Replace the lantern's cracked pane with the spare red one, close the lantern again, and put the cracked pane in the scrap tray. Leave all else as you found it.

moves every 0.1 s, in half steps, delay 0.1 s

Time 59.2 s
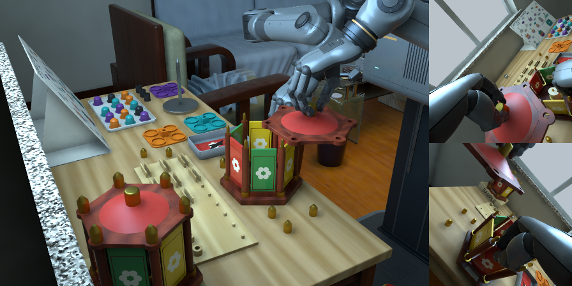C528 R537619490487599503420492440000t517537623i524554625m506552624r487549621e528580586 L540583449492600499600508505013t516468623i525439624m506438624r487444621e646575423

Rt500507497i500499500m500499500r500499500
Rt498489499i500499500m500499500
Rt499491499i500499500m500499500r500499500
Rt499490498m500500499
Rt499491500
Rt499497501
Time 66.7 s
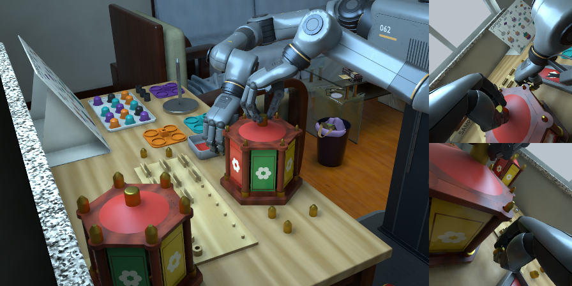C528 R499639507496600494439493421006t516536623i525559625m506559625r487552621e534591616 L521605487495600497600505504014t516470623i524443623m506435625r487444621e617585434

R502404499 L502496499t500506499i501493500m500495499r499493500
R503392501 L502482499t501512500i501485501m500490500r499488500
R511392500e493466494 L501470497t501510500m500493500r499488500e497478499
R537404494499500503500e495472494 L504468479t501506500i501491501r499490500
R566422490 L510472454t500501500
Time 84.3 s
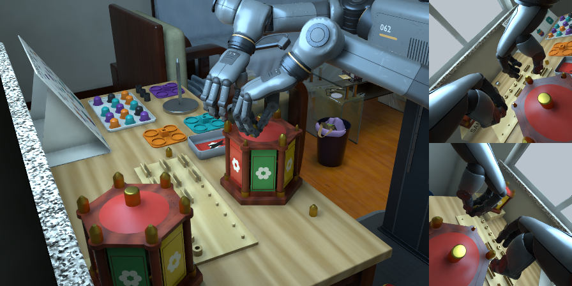C528 R501602488493600496438493422036t517521623i526573625m506574624r485572621e528577594 L514602466492600500600508505000t515459622i523455621m506434626r487448621e622583431

R429498567498522501500 L494518507t505480491i500505497
R427502572498522501500 L501508502t505483493i500503498m500515493
R425504573499522498500 Lt506484494m500515494
R427508572499524498500 Lt505483493
R429522567498526501500 Lt505479491i500505498m500516493
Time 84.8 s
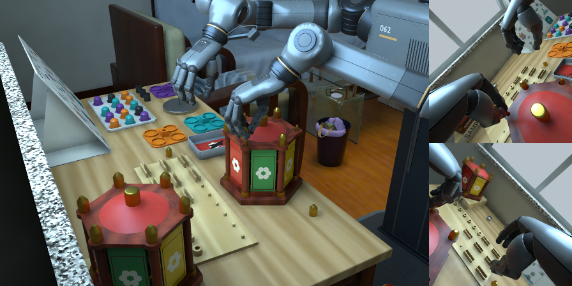C528 R484601504493600497425492434036t517521623i526572625m506573624r485573621e530576605 L511605469492600500600508505000t516460622i523455621m506435626r487448621e619584432

R435542560498526501500 Lt502478490m500515494
R447568543500526500500
R460588529500526500500
R471598519500524500500 Li500506497
R476598515498522501500 Lt504482493i500504498r500501500
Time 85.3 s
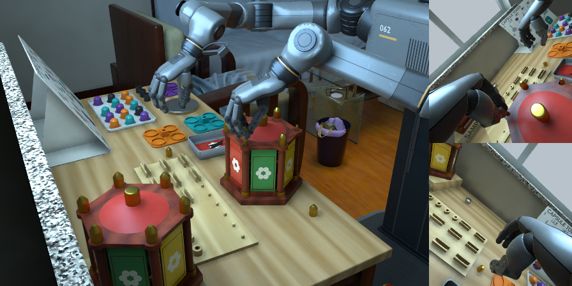C528 R466615520493600497410492456036t517521623i526572625m506573624r485573621e531579611 L511605469492600500600508504000t516459622i523455621m506434626r487448621e619584432

R480594513498518501500 Lt504488496i500501500m500513495
R485582511500514500500e503536492
R492562506500508500500 Lt503483493i500503498m500514494
R498540501 Lt502480491i500505497m500516493
R502520499 Lt502478490i500506497
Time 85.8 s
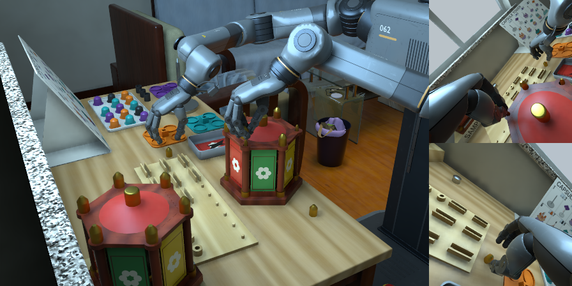C528 R461639523493600498405493470036t517521623i526572625m506573624r485573621e532588609 L511605469492600500600508504000t518459622i523455622m506434626r487449621e619584432

hold
Lt504478490
Lt504485494i500503499m500515494
Lt504487495i500501499m500514494
hold
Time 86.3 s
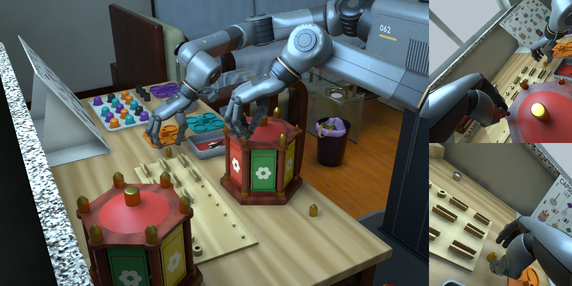C528 R461641523493600498405492471036t517521623i526572625m506573624r485573621e532589609 L511605469492600500600508504000t515459622i523455621m506434626r487449621e619584432

R500498500 Lt503485494i500502499
Lt502482492i500504498m500515494
Lt503478490i500506497m500516493
R501498502
hold
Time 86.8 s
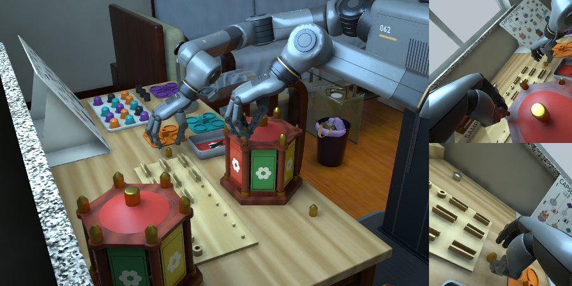C528 R461641523493600498405492471036t517521623i526572625m506573624r485573621e532589609 L511605469492600500600508504000t517459622i523455621m506434626r487449621e619584432

hold
R500500500 L502500504493500503500
L504500505485500507500t505481492i500505498
L505500506484500509500t504484494i500502499m500515494
L506502508486500508500t504487495i500501500m500514495
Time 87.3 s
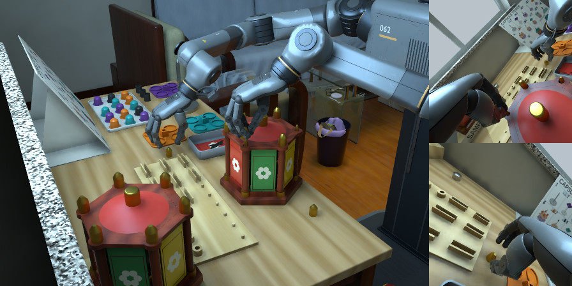C528 R461641524493600498405492471036t517521623i526572625m506573624r485573621e532589610 L511605469490599496599510504000t516459622i523455621m506434626r487449621e619584432

Lt504483493i500503499m500515494
Lt502479491i500505498
Lt502478490i500506497m500516493
Lt503478490m500517493
R500502500t500502500i500497500m500498500r500497500 L500500500498500501500t505478490
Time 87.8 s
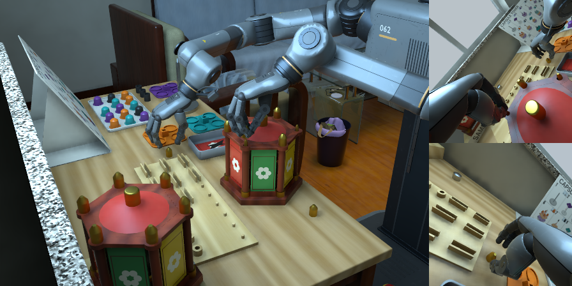C528 R461641524493600498405492471036t517521623i526572625m506573624r485573621e532589610 L511606470485598489599515503000t516459622i523455622m506434626r487449621e620585432

R500512500t500504500i500495500m500496500r500495500 L500504500t504484494i500503499m500515494
R502526499r500495500 L500508500t504487495i500501499m500514494
R502532499t500503500i500495500m500496500r500495500 L500512500
R503530501t500503500i500495500m500496500r500495500 L500516500t502483493i500504498m500515494
R503518501i500495500m500496500r500495500 L501518502t503480491i500505498m500516493
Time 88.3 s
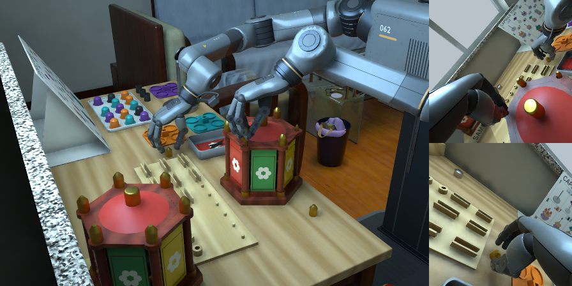C528 R461646523493600498405492470027t517524623i525567625m506569624r486567621e532591609 L511607470485598488599515503000t518459622i523455621m506435626r487449621e620586432

Rt500503500i500495500m500496500r500495500 L501516502t503478490i500506497m500517492
Rt500503500i500495500m500496500r500495500 L500514500t504478490i499507497
Rt500503500i500495500m500496500r500495500 L500514500
Rt500503501i499495500m500496501r500495500 L500518500t505476489i499507496
Rt500503501i499495500m500496501r500494500 L500522500t506473487i499509495m500519492
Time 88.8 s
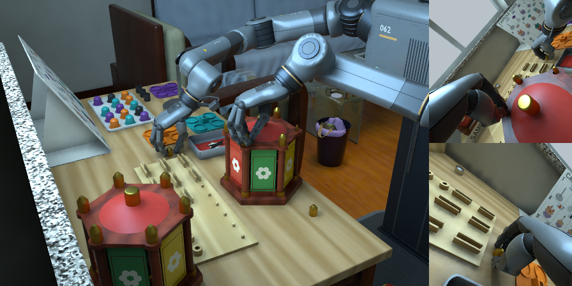C528 R462648524493600498405492471017t517528623i525560625m506563624r486560621e532591609 L511611470485598488599516503000t516459622i523455622m506435626r487449621e620588432

Rt500504500i499494500m500495500r500494500 Lt507470484i499511493m500520491
Rt500501500i500499500m500494500r500495500 L499518498t507469483i499513493
Rm500496499 L498510496t508469483
R497502499t501516495i499491496m500496498r500497500 L498500496m500521490
Rt503528489i499484493m500494496 L499496498
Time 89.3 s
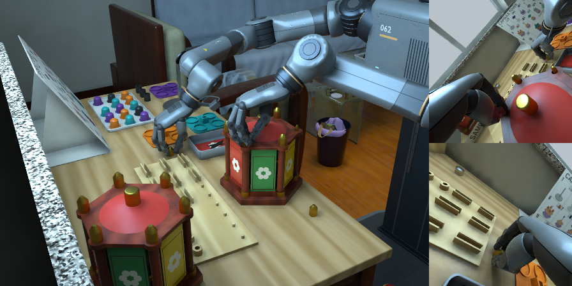C528 R462648524492600498405492471011t517529624i524556625m506558625r487553621e532591609 L512611470484598488599516503000t515458622i523455622m506434626r487449621e621588432

R498498501t503530488i499483493m500493496 L499496498
R500482500t504527490 L499496498
R500466500m500490495
R500460500t505525490 Lt508468482m500520491
R500464500
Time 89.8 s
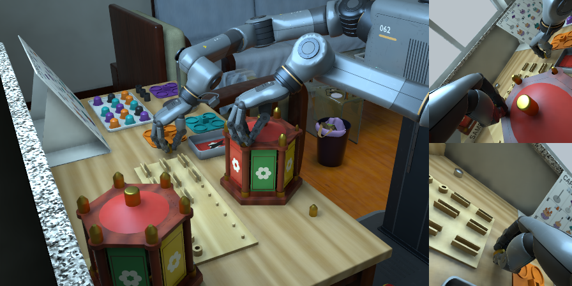C528 R461645524493600497405492470007t515534623i524555625m506559625r487550621e532590609 L512611471485598488599515503000t514459622i523456621m506434626r487449621e620588432

R500476500 Lt509469483m500521490
L498496496
hold
hold
hold
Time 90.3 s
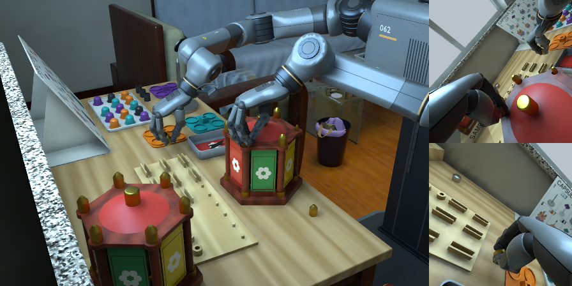C528 R461639524493600498405492471007t516534623i524555625m506559625r487550621e532588610 L512611471485598488599515503000t514459622i523456621m506434626r487449621e620588432

hold
R501502497
hold
hold
R500500500
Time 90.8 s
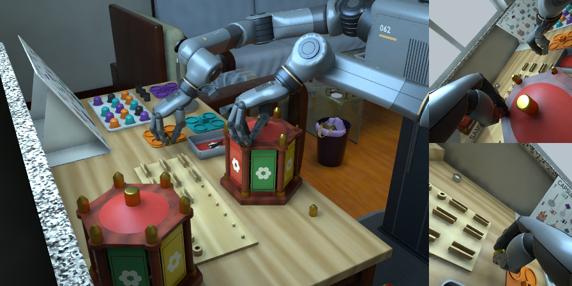C528 R461639523493600498405492471007t516534623i524555625m506559625r487550621e532588610 L512611471485598488599515503000t514459622i523456621m506434626r487449621e620588432

hold
R500498500 Lt507476489i499508495m500517493
R504486498500498500500 Lt502492497i500503498m500506498
R508466494500494500500 L498498496t500501500i500499500m500499500r500499500
R514438492501486502500 Lt500501500i500499500r500498500
R518414487501482502500 Lt501501500i500498501m500498500r500497500
